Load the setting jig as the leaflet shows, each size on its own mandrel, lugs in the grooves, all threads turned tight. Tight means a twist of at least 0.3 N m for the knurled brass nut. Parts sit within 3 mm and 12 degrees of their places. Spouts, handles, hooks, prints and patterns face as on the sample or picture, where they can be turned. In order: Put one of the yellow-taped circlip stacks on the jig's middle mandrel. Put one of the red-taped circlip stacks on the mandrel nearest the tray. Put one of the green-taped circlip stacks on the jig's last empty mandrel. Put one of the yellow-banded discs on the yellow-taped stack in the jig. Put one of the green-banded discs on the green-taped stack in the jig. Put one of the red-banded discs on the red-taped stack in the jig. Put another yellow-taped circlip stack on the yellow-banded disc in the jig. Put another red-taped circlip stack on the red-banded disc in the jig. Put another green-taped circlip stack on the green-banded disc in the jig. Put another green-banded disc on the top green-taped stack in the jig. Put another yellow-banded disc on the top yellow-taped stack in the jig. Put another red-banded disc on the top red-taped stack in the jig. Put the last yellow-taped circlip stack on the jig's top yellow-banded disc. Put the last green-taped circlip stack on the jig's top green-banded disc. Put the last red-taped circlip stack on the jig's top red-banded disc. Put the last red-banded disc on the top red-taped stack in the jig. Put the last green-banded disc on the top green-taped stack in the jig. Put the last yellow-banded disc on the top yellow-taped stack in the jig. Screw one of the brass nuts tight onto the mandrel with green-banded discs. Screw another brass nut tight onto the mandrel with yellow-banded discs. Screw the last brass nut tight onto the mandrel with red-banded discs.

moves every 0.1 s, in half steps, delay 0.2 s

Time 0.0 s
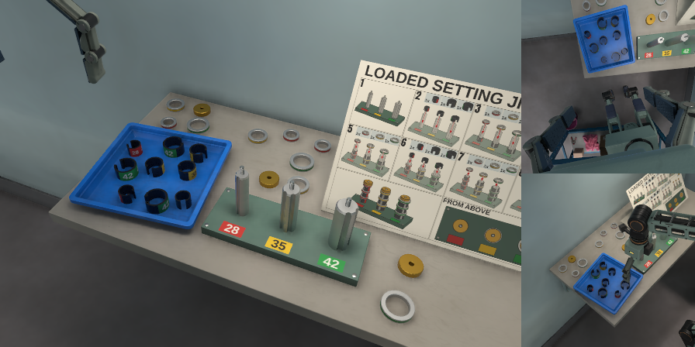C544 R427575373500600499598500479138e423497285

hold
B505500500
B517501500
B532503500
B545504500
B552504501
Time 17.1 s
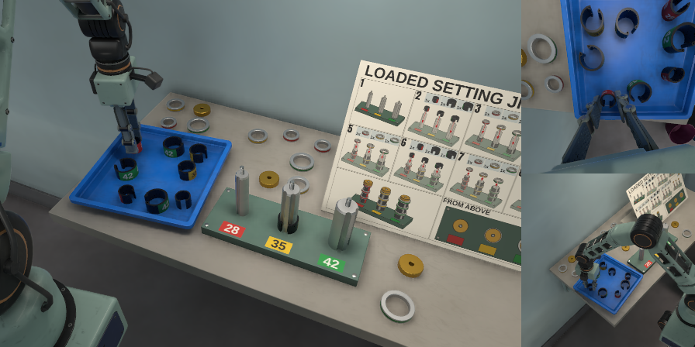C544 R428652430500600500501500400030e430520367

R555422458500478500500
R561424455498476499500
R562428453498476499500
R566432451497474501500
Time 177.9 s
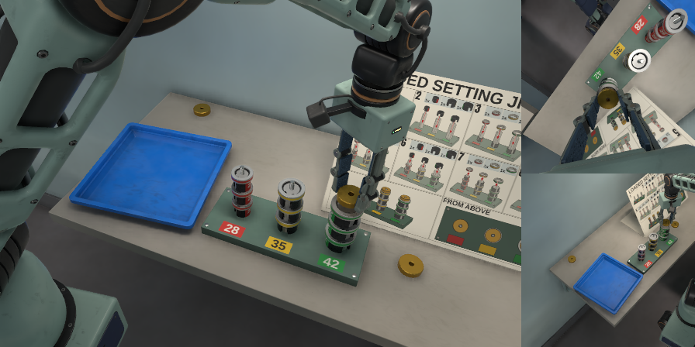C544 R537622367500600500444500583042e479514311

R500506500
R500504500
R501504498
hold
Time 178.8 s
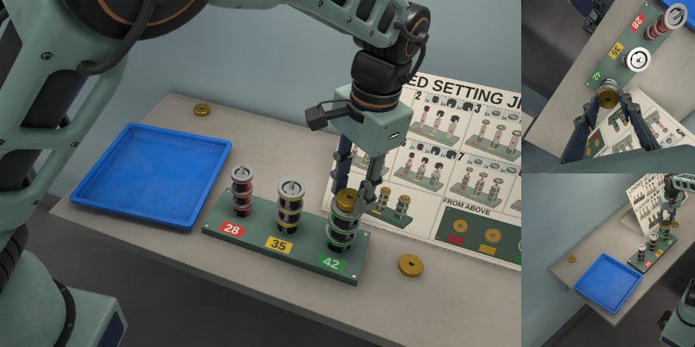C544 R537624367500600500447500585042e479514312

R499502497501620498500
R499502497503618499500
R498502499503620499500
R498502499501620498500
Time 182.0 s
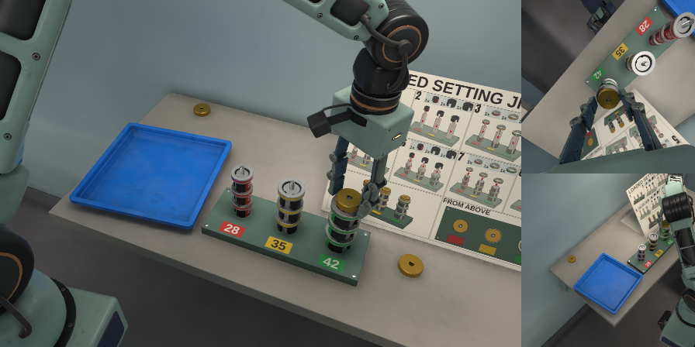C544 R537625367500600500432500573052e459515349

R500500500498382499500
R501500498500380500500
R500500500500380500500
R500500500498382499500
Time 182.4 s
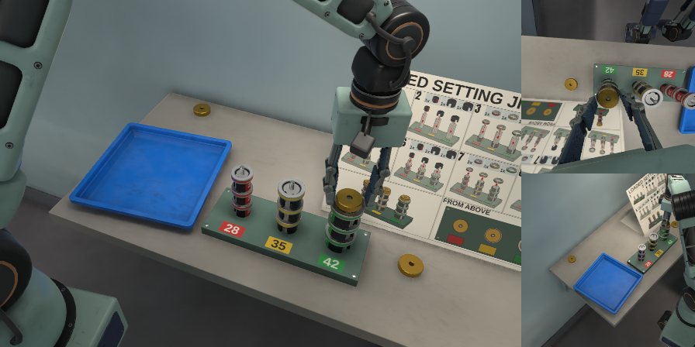C544 R537624367500600500400500493052e462513342

R497500501498382499500
R497500501497382501500
R500500500497382501500
R501500498499382502500
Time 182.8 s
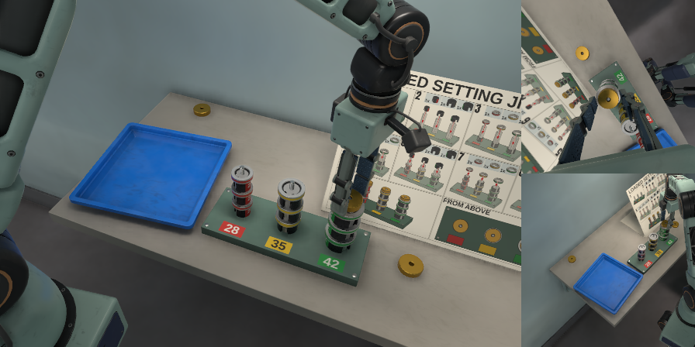C544 R536624367501600500444500417052e464511337

R501500498500382500500
R500500500500382500500
R499500502498382499500e516500472
R500500500498382499500
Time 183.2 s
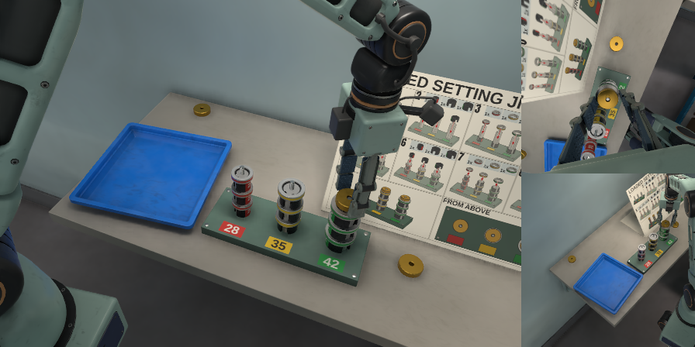C544 R537624367500600500518500402052e467511332

R501500498497380501500
R500500500497382501500
R500502500499382502500
R501502498499382502500
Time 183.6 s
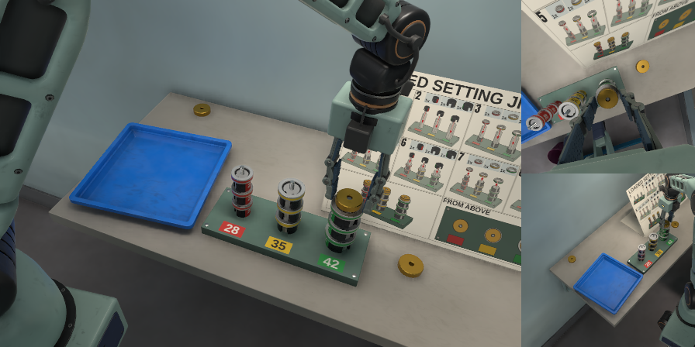C544 R537624367500600500593499463052e470511326

R500500500500382500500
R500500500500382500500
R500500500498382499500
R502500501498380499500
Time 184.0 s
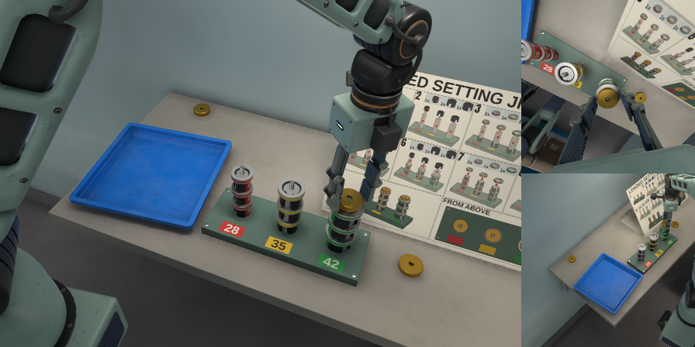C544 R537624367500600500587500549052e473512322

R499500502499380502500
R500500500499382502500e522510471
R500500500499382502500
R500500500500390500460
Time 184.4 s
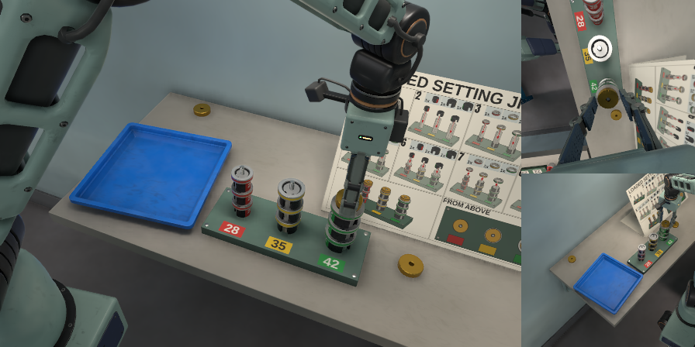C544 R537624367500600500515500599052e476513317

R500500500500430500460
R500500500500476500460
R500500500500498500460
R500500500500500500490
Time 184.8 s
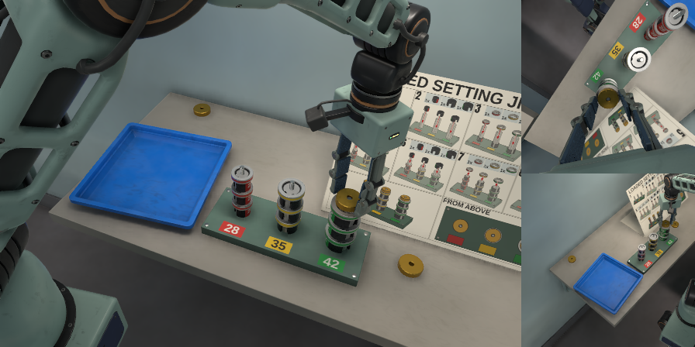C544 R537624367500600500444500583044e479514312

R500500500500500500490
R500500500500502500490
hold
hold
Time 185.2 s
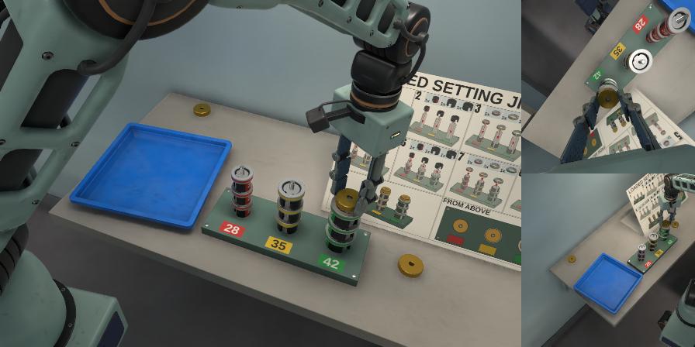C544 R537624367500600500443500582043e479515312

hold
hold
R501502498500550500500
R501502498500600500500
R501502498501618498500
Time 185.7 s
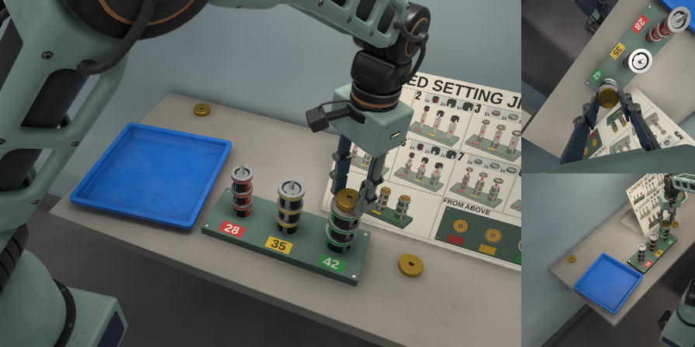C544 R537624367500600500447500585043e479515312

R501502498501616498500
R500502500501618498500
R500502500503618499500
R500502500503618499500
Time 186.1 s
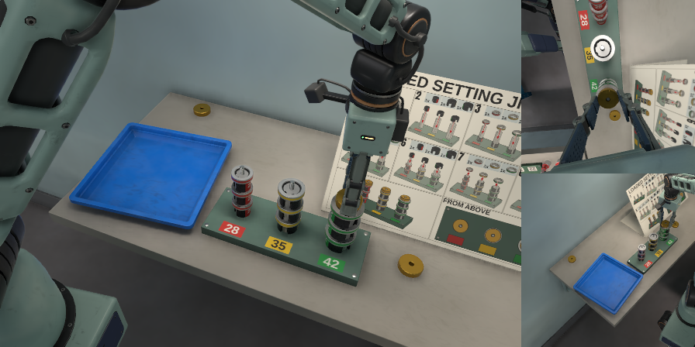C544 R537624367500600499521501598043e476513317

R500502500501618498500
R500502500502620497500
R500502500502620497500
R500502500501618498500
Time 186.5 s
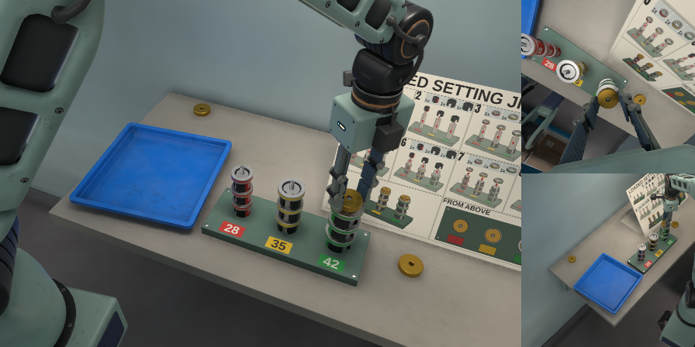C544 R537624367499600499594501534043e473512323

R500502500501618498500
R500502500501618498500
R500502500501618498500e490500517
R500502500500618500500
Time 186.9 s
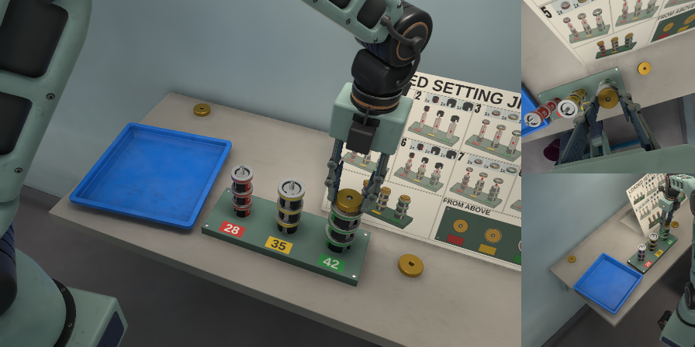C544 R536624367500600500585501448043e470511328

R502502501500620500500
R502502501500618500500
R502502501502616501500
R502502501503620499500
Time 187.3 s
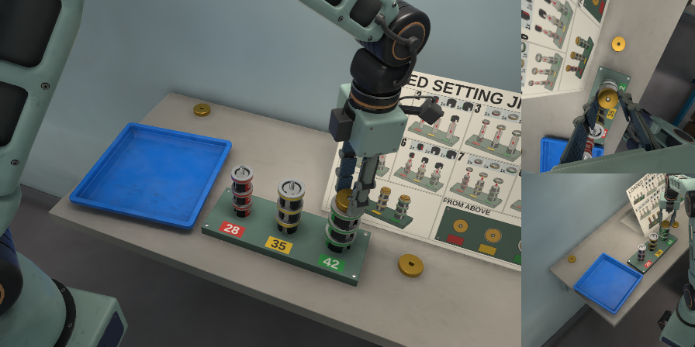C544 R536624367500600500513500401043e467511332

R502502501501618498500
R502502501501618498500
R502502501503620499500
R502502501503618499500
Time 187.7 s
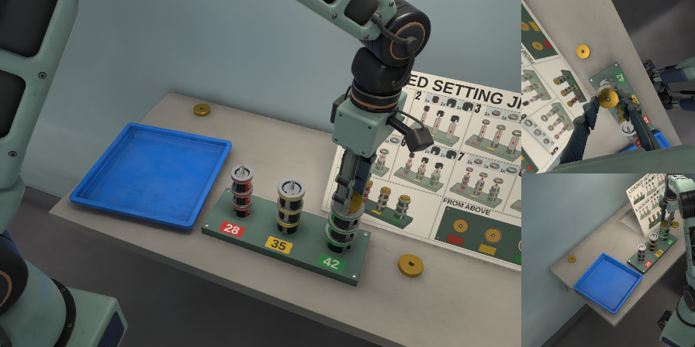C544 R536624367499600499430499428043e465512338

R502502501501618498500
R500502500501620498500
R501502498501618498500
R501502498500618500500e489508523
